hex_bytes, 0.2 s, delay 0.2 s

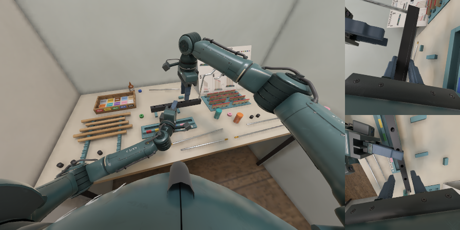R 58 320 448, -1 100 0, -25 0 97, 40. L 14 380 436, 25 1 97, -1 100 0, 28. Base. Head 3 46. Camera 1288, 0 72 70, 100 0 0

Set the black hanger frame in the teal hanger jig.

7F980386A800800800A1E800800800800800800FEE800800800800800
